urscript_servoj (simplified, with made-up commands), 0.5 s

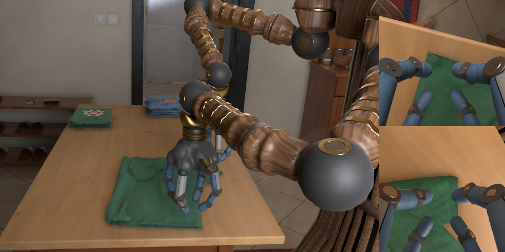R joints 37 104 -115 139 80 -63 6, 427 -110 66, 0 0 -100, -9 100 0, 46, tips 0 -33 179, 33 0 179, 0 33 179, -33 0 179. L joints 55 76 -96 126 75 -94 -48, 533 190 69, 0 0 -100, 51 86 0, 46, tips 0 33 179, 33 0 179, 0 -33 179, -33 0 179. Torso joints 248. Base. Camera 655 1064 584, -12 -94 -33, -99 10 5
right: servoj([0.6488, 1.8206, -2.0111, 2.4268, 1.3941, -1.0952, 0.1085])
right: rq_move(194)
right: set_thumb([0.000, -0.033, 0.179])
right: set_index([0.033, 0.000, 0.179])
right: set_middle([0.000, 0.033, 0.179])
right: set_ring([-0.033, 0.000, 0.179])
left: servoj([0.9513, 1.3284, -1.6774, 2.2061, 1.3121, -1.6321, -0.8462])
left: rq_move(194)
left: set_thumb([0.000, 0.033, 0.179])
left: set_index([0.033, 0.000, 0.179])
left: set_middle([0.000, -0.033, 0.179])
left: set_ring([-0.033, 0.000, 0.179])
set_torso([0.248])
set_base([0.000, 0.000, 0.0000])

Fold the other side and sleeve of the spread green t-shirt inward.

right: servoj([0.6329, 1.7945, -2.0492, 2.4235, 1.3490, -1.0894, 0.0444])
right: set_ring([-0.032, 0.000, 0.179])
left: servoj([0.9493, 1.3342, -1.7277, 2.2088, 1.2895, -1.5921, -1.1332])
left: set_thumb([0.000, 0.032, 0.179])
left: set_ring([-0.032, 0.000, 0.179])
